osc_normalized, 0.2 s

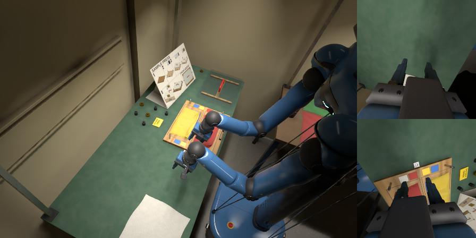R 501 34 101, 25 0 -97, 97 -5 25, 48. L 511 233 99, 24 0 -97, -97 6 -24, 49. Base. Camera 400 737 1069, 19 -63 -75, -92 -39 9

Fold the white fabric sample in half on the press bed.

[0.000, 0.000, 0.000, 0.000, 0.000, 0.000, -0.03, 0.000, 0.000, 0.000, 0.000, 0.000, 0.000, -0.03, -0.001, 0.031, 0.000]
